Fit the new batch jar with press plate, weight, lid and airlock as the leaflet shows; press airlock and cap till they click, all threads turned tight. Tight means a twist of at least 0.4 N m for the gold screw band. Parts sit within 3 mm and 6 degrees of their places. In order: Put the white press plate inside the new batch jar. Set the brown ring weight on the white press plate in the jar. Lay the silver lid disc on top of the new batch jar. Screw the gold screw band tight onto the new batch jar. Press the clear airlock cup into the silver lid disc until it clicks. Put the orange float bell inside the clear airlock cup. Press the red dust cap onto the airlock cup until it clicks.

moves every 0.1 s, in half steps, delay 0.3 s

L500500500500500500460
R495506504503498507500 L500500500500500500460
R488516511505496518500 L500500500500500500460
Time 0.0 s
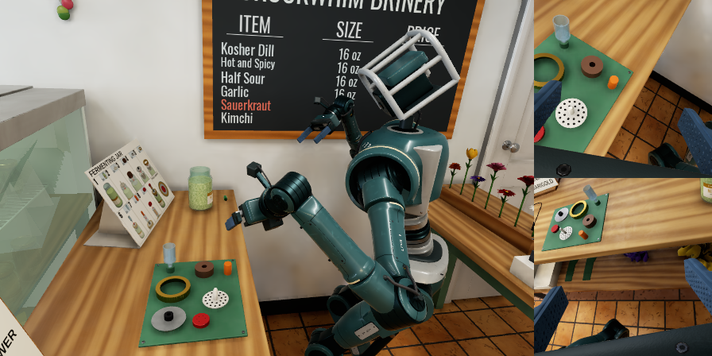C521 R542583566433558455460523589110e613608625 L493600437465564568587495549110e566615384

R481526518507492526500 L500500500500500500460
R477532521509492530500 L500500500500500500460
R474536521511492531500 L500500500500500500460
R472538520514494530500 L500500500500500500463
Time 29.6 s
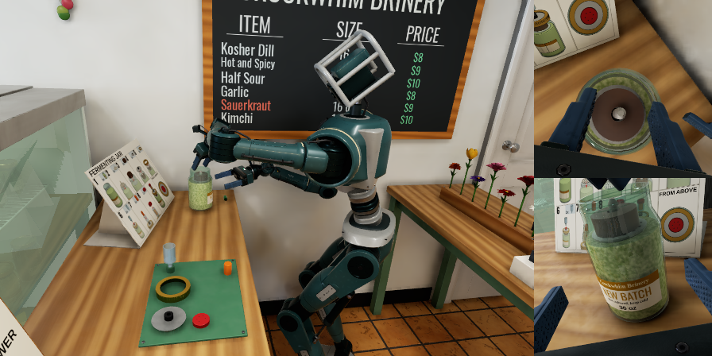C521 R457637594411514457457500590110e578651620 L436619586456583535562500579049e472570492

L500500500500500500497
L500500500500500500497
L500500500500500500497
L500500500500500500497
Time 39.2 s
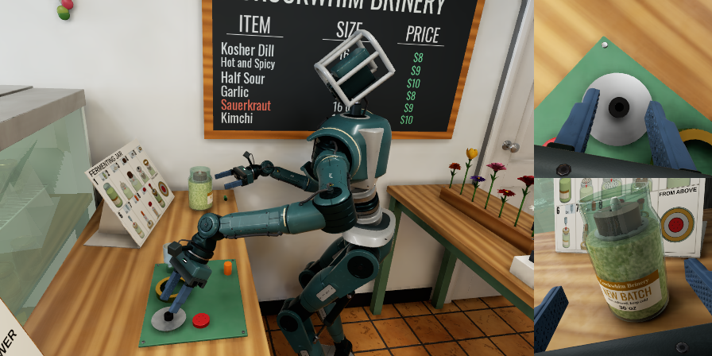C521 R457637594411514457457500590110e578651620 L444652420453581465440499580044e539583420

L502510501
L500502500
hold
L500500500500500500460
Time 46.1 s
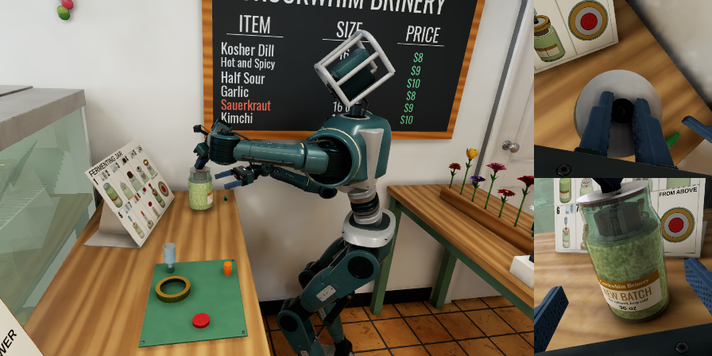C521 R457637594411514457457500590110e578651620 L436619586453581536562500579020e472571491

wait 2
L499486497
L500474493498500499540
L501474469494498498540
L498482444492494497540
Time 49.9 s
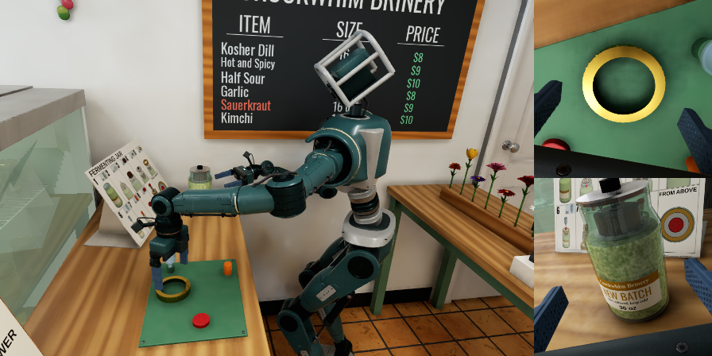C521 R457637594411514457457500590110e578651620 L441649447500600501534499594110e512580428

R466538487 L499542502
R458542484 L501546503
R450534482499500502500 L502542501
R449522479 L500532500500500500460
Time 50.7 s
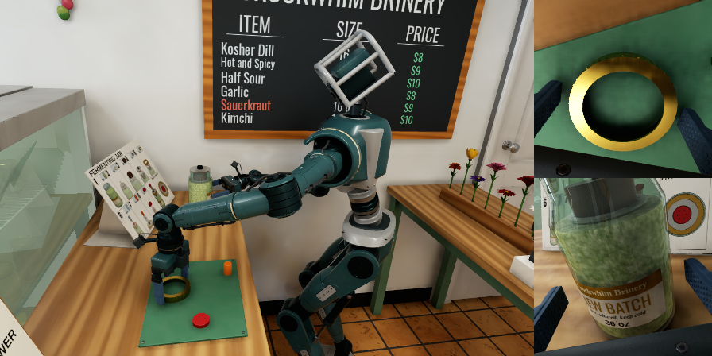C521 R441648588411513457457500590110e565647616 L441662447500600500534500594101e509581430

R482502491 L499498502500500500490
L500500500500500500490
R500500500 L500500500500500500490
R500500500500500500460
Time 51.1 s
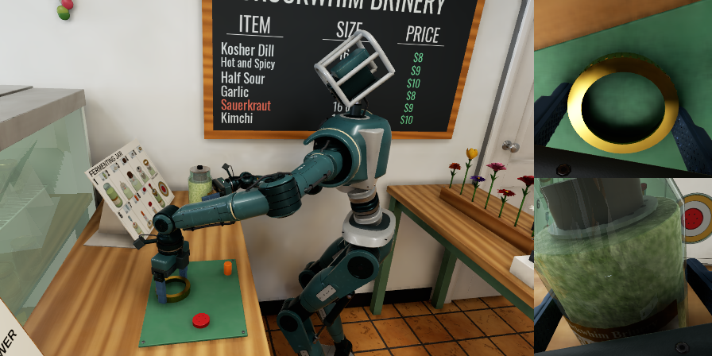C521 R434648584411514457457500590110e559644614 L441661447500600500534500594091e509581430

R500500500500500500460
R500500500500500500460
R500500500500500500460
R501500498500500500490
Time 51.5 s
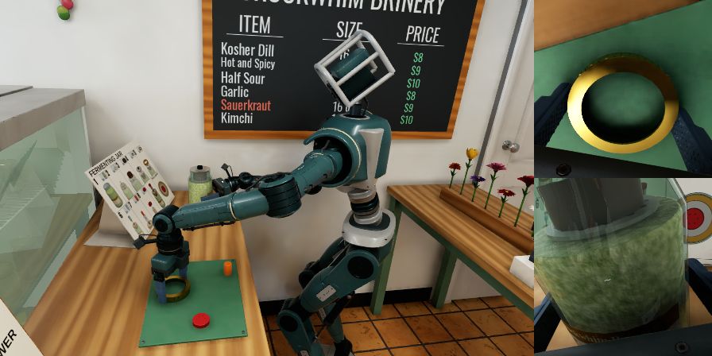C521 R434648584411514457457500590105e558644614 L441662447500600500534500594091e509581430

R500500500500500500490
R500500500500500500490
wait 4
R500502500 L500480500500496500500
R500504500 L500458500500492500500
L499434504500484500500
L499420509498474499500
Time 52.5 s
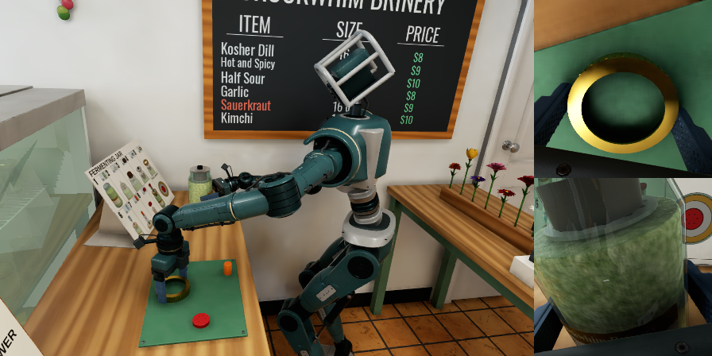C521 R434648584411514457457500590100e558644614 L441662447500600500534500594091e509581430

L501408517498470499500
L499402523500468500500
L499404535500468500500
L498410547499468497500
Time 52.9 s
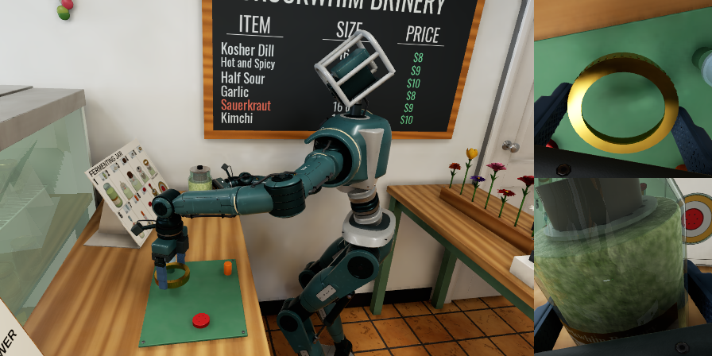C521 R434648584410513457457500590100e558644614 L441648448500600500522500598091e512580428

L499414557499466497500
L498420565500466500500
Re498500499 L497428574500468500500e465478525
L497438582501468498500
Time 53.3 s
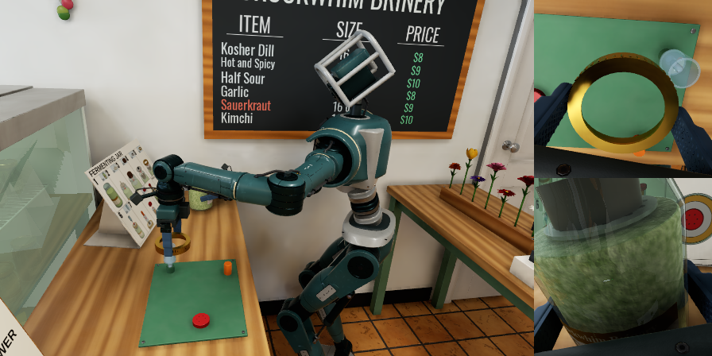C521 R434648584410513457457500590100e558644614 L441627455500600500497500600091e511578429

L497444589500466500500
L499454593500466500500
L498462597500466500500
L497468599501466498500
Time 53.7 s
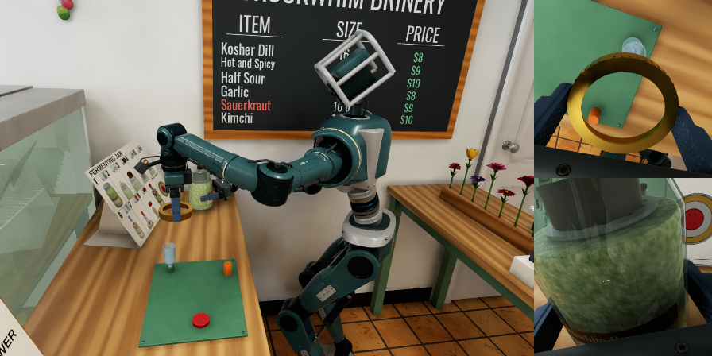C521 R434648584410513457457500590100e558644613 L440611471500600500472499596091e503574434

L498476602501468498500
L498482602500468500500e457470558
L497488603500466500500
L497492603500466500500
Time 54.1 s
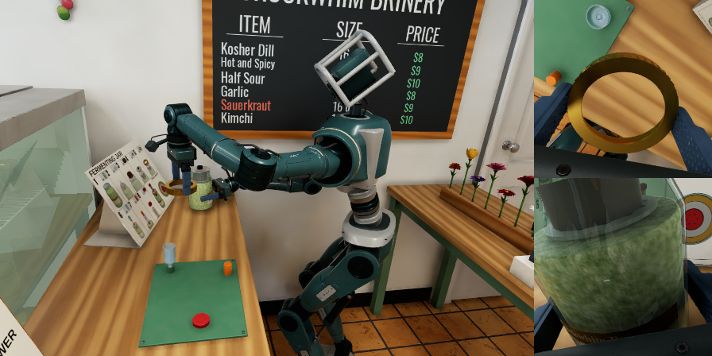C521 R434648584410513457457500590100e558644613 L440602492500600500449500586091e493569444

L497498603500466500500
L499502604502466501500
L499508604502466501500
L497512603500468500500
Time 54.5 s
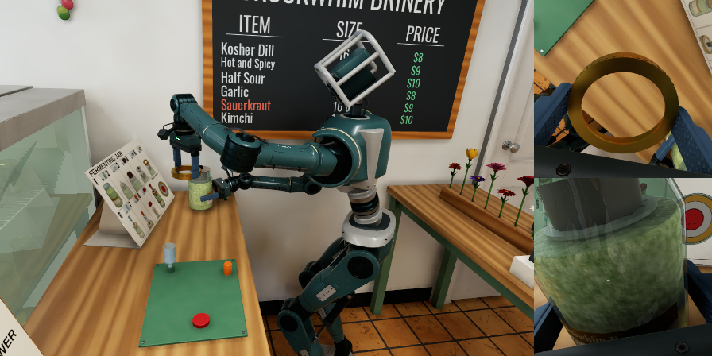C521 R434648584410513457457500590100e558644613 L439599514500600500429500570091e484563457

L497516603500468500500
L498520602500466500500e483488587
L498522602502466501500e487492589
L496524600502468501500
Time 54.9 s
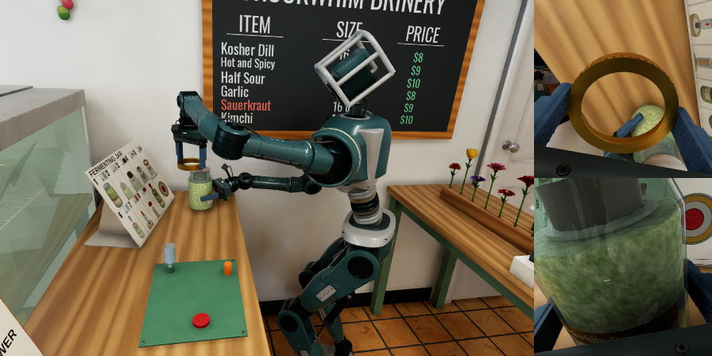C521 R434648584410513457457500590100e558644613 L438601540500600500412500548091e475561479

L497532599500468500500
L498536597500468500500
L497538592500468500500
L497536582501472503500
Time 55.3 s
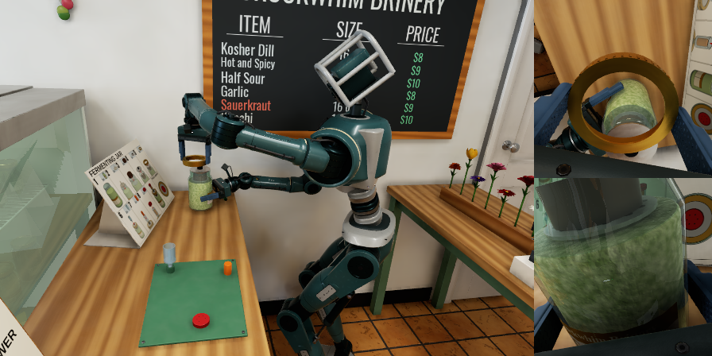C521 R434648584410513457457500590100e558644613 L438606562500600500403500524091e473561500

L498530561501478503500
L498520539500486500500
L498512518
L498504506502498501500
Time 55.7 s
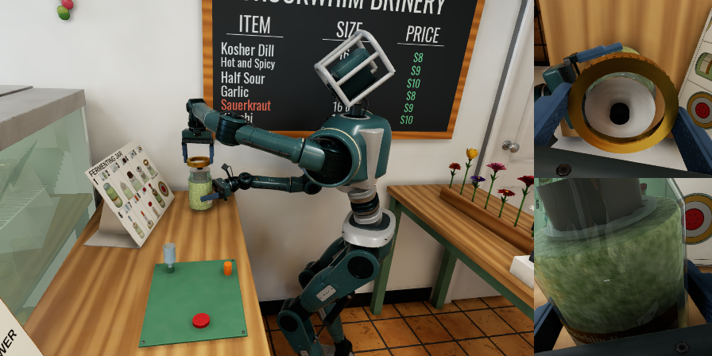C521 R434648584410513457457500590100e558644613 L437613580500600500400500504091e475564515

hold
hold
L501512498
L501522498
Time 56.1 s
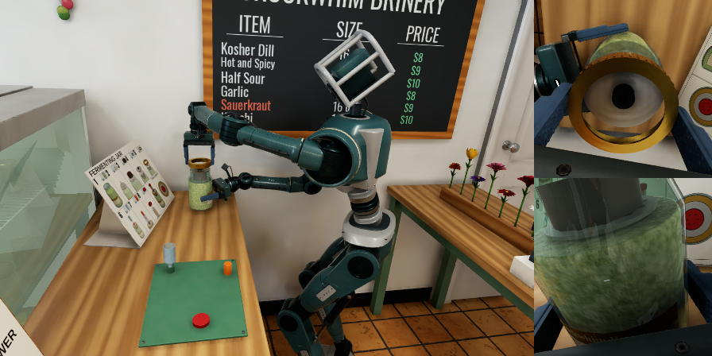C521 R434648584411513457457500590100e558644613 L437616585500600500400500497091e476565521

L501524498
L500522500
L500520500
L500516500
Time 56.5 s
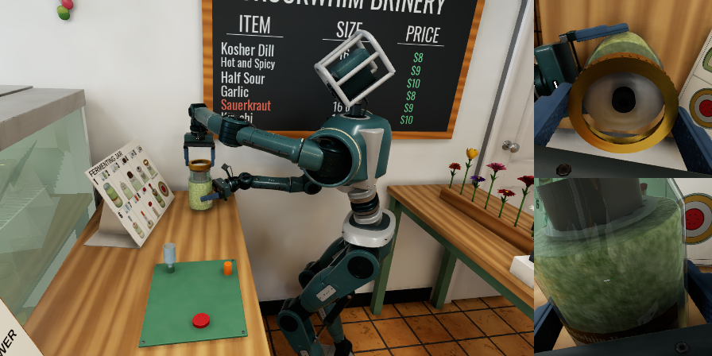C521 R434648584411513457457500590100e558644613 L437618585500600501400500497091e476566520

L500512500
L500508500
L500508500
hold
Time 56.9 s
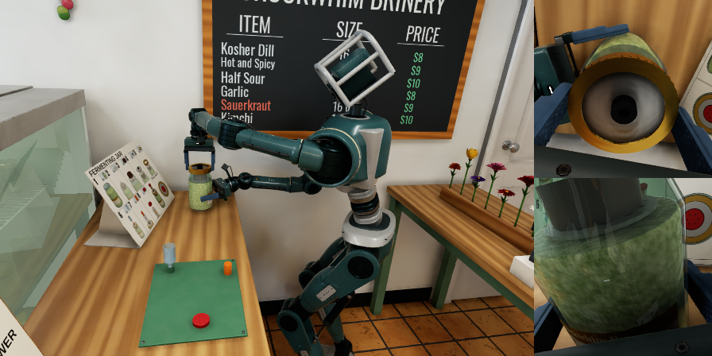C521 R434648584411513457457500590100e558644613 L437622585500600501400500497091e475568519

hold
L500506500
L500504500498508499500
L500504500498544499500
L500504500501582498500
L498504499501602498500
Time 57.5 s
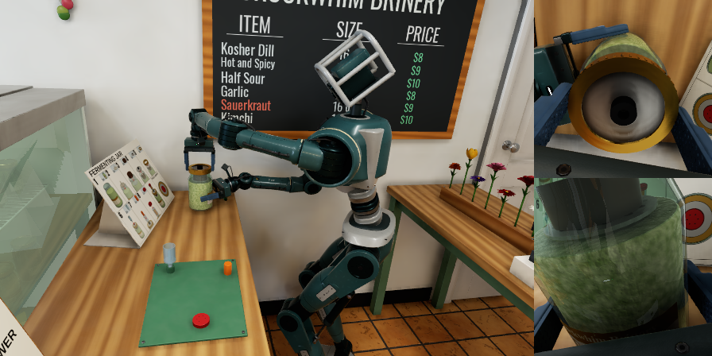C521 R434648584411513457457500590100e558644613 L437622585499600501400499497091e475568519

L498504499500606500500
L497504501500604500500
L497504501500604500500
L497504501500606500500
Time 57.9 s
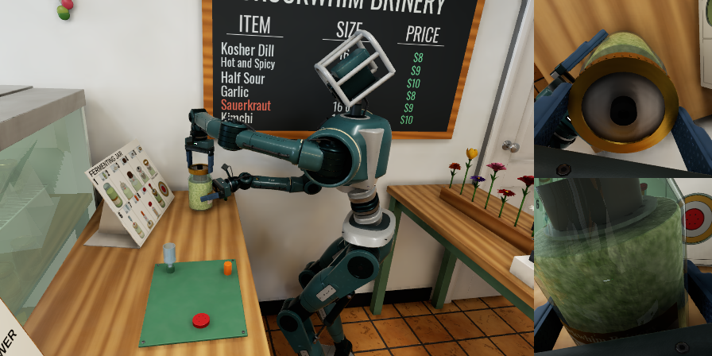C521 R434648584411513457457500590100e558644613 L437622585500600501416499554091e475569519

L497504501500606500500
L497504501500604500500
L496504502503604499500
L496504502503606499500
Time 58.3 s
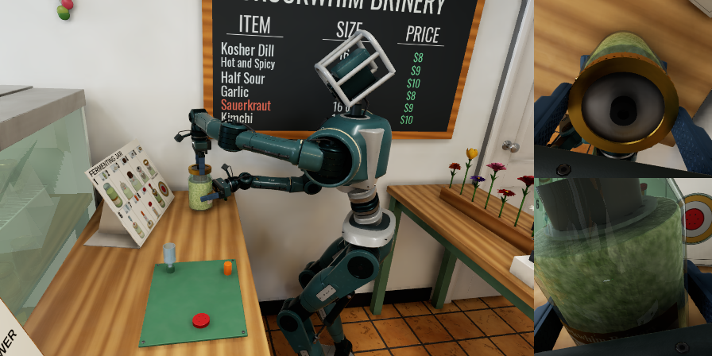C521 R434648584410513457457500590100e558644613 L437622585500600500489500599091e475570520

L496504502503606499500
L496504502503606499500
L496504502503604499500
L498504503503604499500
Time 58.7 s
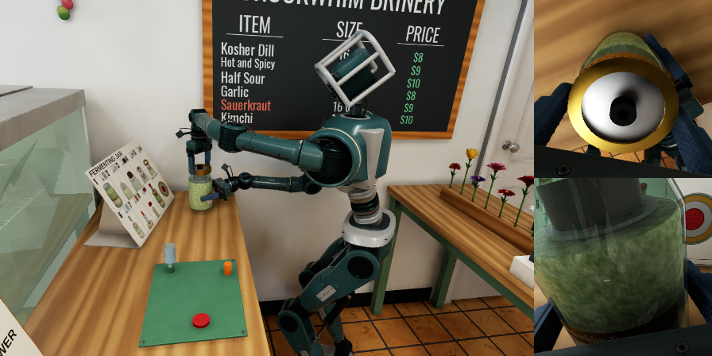C521 R434648584411513457457500590100e558644613 L437622584500600500562501578091e475571520

L497504505503606499500
L497504505503606499500
L498504503504604498500
L498504503502604497500
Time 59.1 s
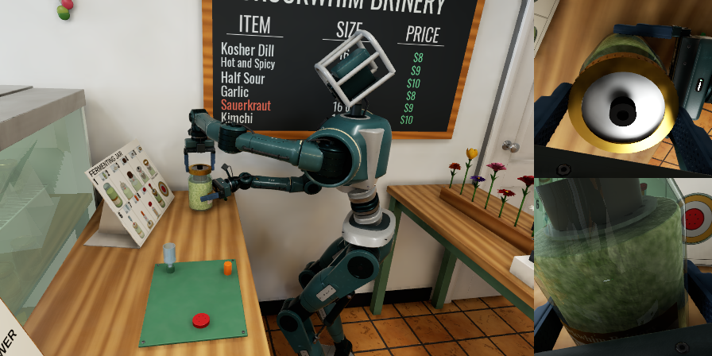C521 R434648584411513457457500590100e558644613 L437623584499600499598501521091e475571520

L499504504501606498500
L499504504501606498500
R499506502 L501504503501604498500
L501504503501604498500
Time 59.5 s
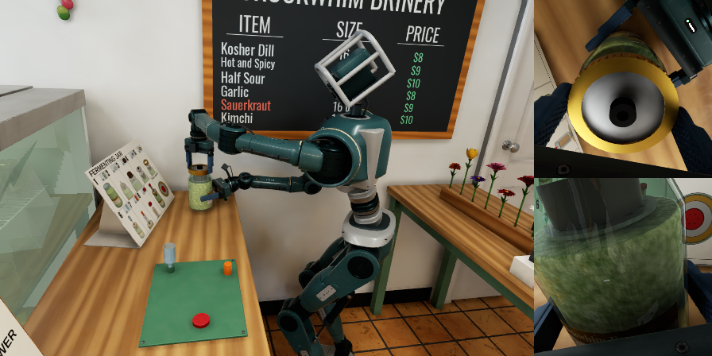C521 R434648584411513457457501590100e558644613 L437623585499600500584501446091e475572520

L501504503501606498500
L501504503500606500500
L501504503500606500500
L501504503501606498500
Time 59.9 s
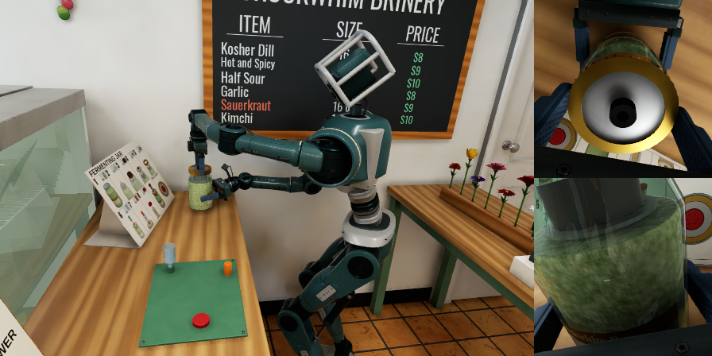C521 R434648584410513457457500590100e558644613 L437623585500600500521500402091e475573519

L501504503501598498500
L501504503500560500500
L501504503501522498500
hold
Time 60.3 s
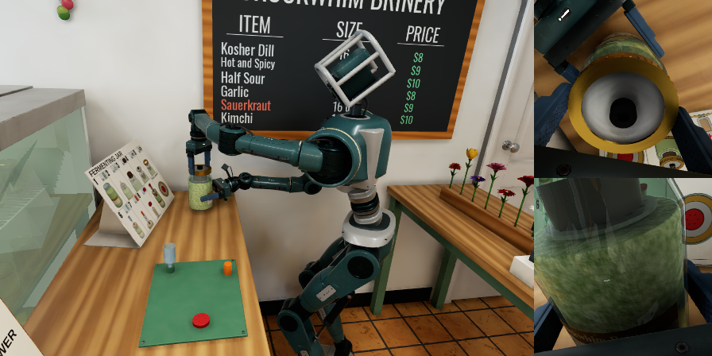C521 R434648584410513457457500590100e558644613 L437623585500600500446500416091e475573520

hold
L499502502
L499500502501500498513
hold
hold
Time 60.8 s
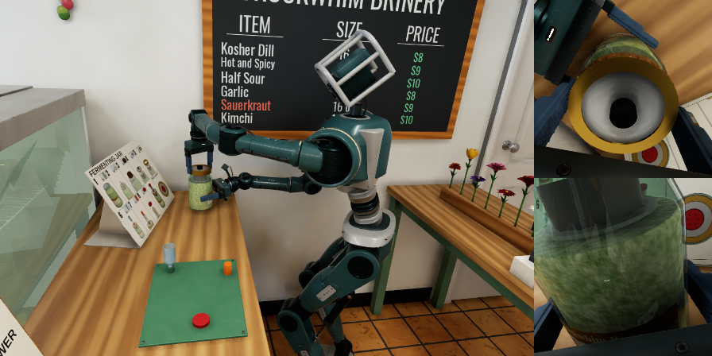C521 R434648584410513457457500590100e558644613 L437623585500600500432500427091e475573520

L500500500
L500500500500492500500
L498500499500456500500
L498500499500416500500
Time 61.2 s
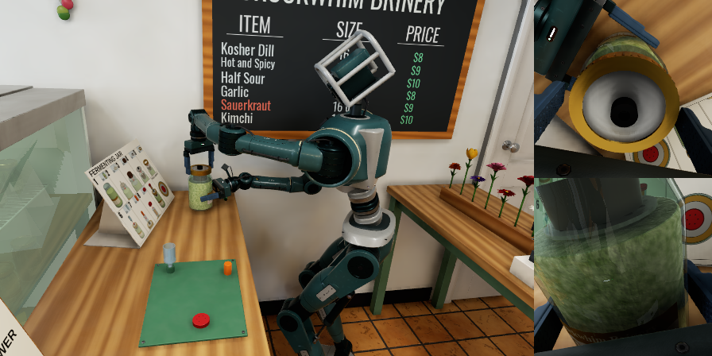C521 R434648584410513457457500590100e558644613 L437623585500600500432500427104e475573520

L500500500498398499500
L499502502498394499500
L499502502500394500500
L500500500500396500500
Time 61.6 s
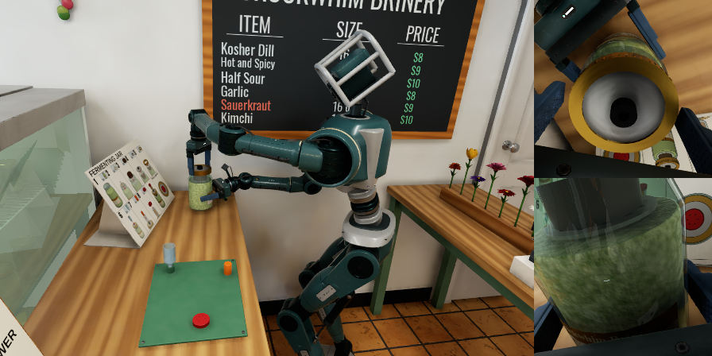C521 R434648584410513457457500590100e558644613 L437623585500600501468501405104e475573520

L498500499498396499500e502488501
L499500502498394499500
L499500502499394502500
L500502500500394500500
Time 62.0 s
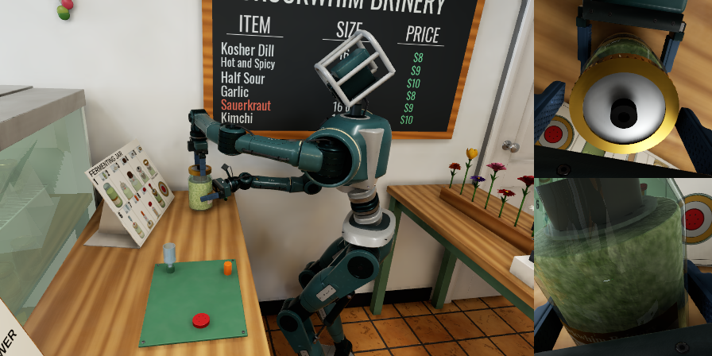C521 R434648584410513457457500590100e558644613 L437623585500600501544500410104e475573520

L498502499500396500500
L498502499498396499500
L500500500498396499500
L499500502500394500500
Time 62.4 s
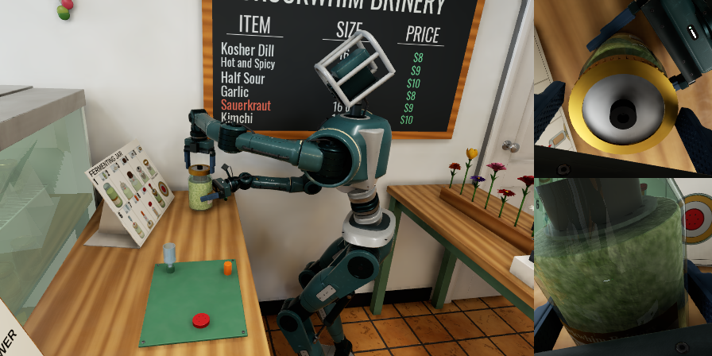C521 R434648584410513457457500590100e558644613 L437623585500600501598500479104e475571520

L499500502500394500500
L500500500498396499500
L500502500498396499500
L500502500500394500500
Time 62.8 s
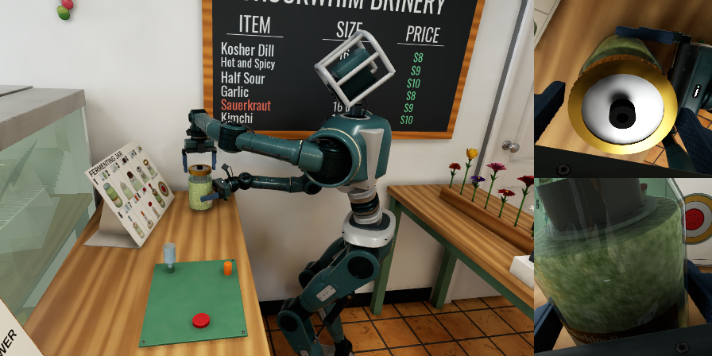C521 R434648584410513457457500590100e558644613 L437623585500600501584500555104e475571520

L497500501499394502500
L497500501498396499500
L500500500498396499500
L500502500498394499500
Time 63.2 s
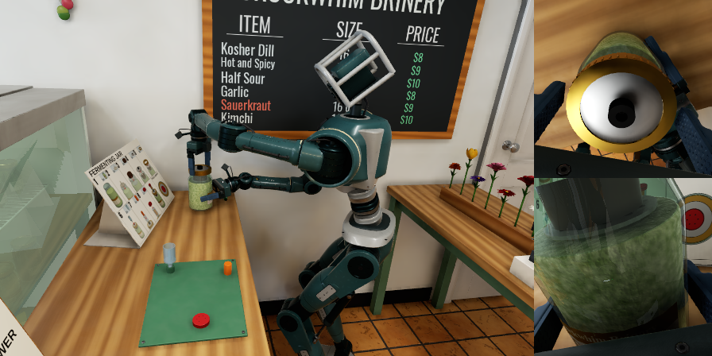C521 R434648584410513457457500590100e558644613 L437623585500600501529499596104e475571520

L499500502500394500500
L499500502500396500500
L498500499498396499500
L498502499498402499500
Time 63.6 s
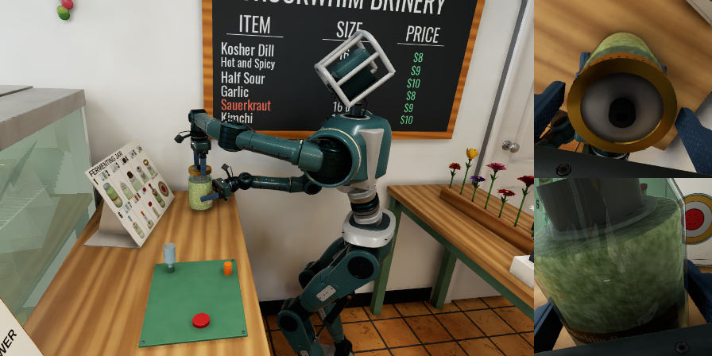C521 R434648584410513457457500590100e558644613 L437623585500600500453500588104e475570520

L500502500500438500500
L500502500500478500500
hold
L500500500498502499460
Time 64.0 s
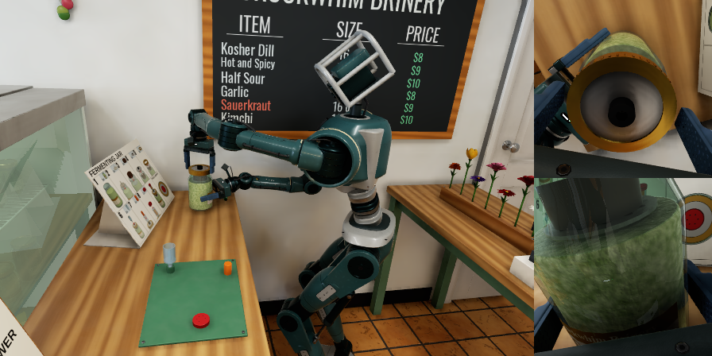C521 R434648584410513457457500590100e558644613 L437623585500600501406500534104e475569520

L500500500500502500460
L499502502500500500460
L497502501500500500460
L497502501500500500490
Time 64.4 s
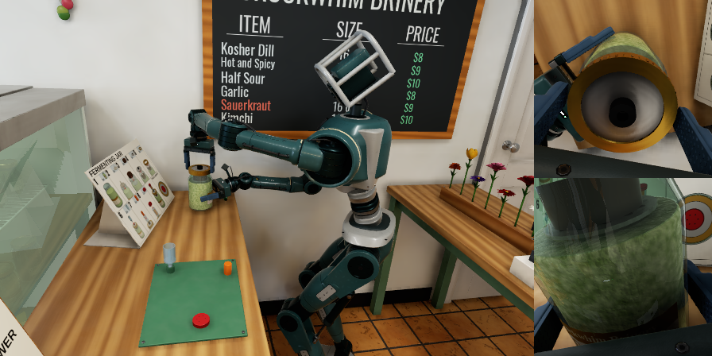C521 R434648584410513457457500590100e558644613 L437623585500600500405500531092e475569520

L497502501500500500490
L497502501500500500490
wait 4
L497502501500544500500
L497504501502588501500
L497504501502604501500
L497504501502606501500
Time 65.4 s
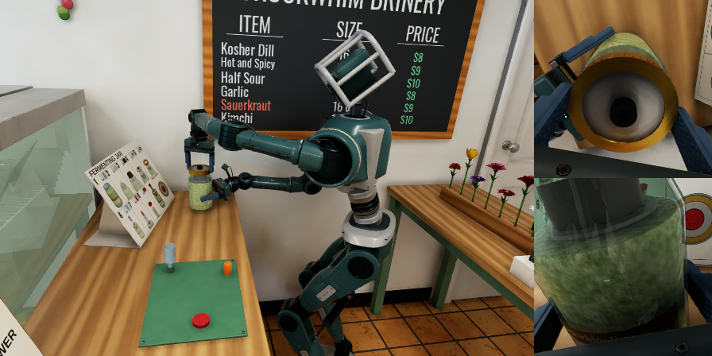C521 R434648584411513457457500590100e558644613 L437623585500600500406500534091e475569520

L497504501502606501500
L496504502502608501500
L496504502503608499500
L496504502503606499500
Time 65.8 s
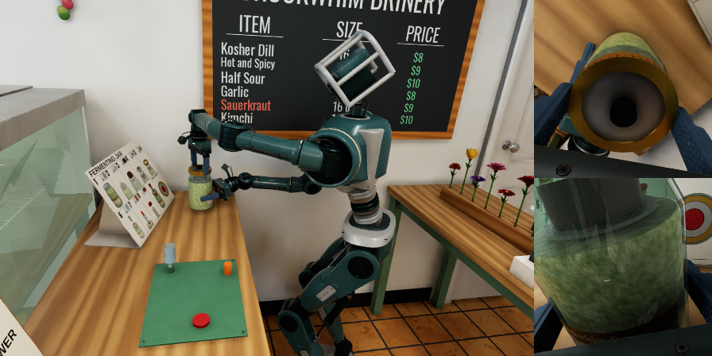C521 R434648584411513457457500590100e558644613 L437623585500600500448500585091e475570520

L496504502504606501500
L498504503504606501500
L498504503504606501500
L498504503504608498500
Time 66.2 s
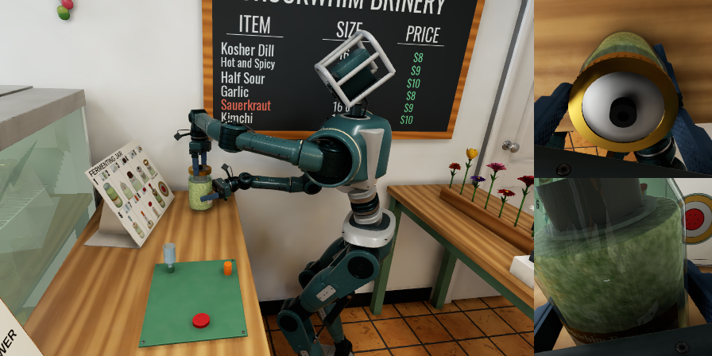C521 R434648584411513457457500590100e558644613 L437623584500600499524501597091e475571520

L498504503504608498500
L498504503504608498500
L498504503504606498500
L499504504502606497500
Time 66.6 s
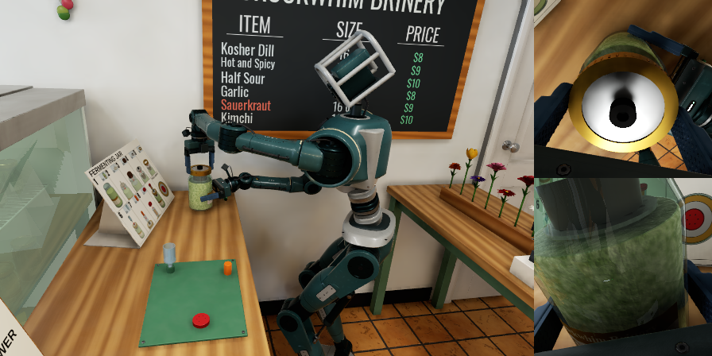C521 R434648584411513457457500590100e558644613 L437623584499600499586501551091e475571520

L499504504502606497500
L501504503502608497500
L501504503502608497500
L501504503499606497500
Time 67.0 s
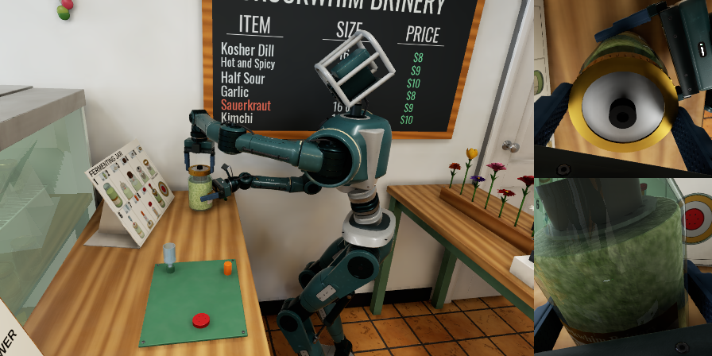C521 R434648584411513457457500590100e558644613 L437623584498600500597501474091e475572520

L501504503499606497500
L501504503498600499500
L501504503498566499500
L503502502500528500490
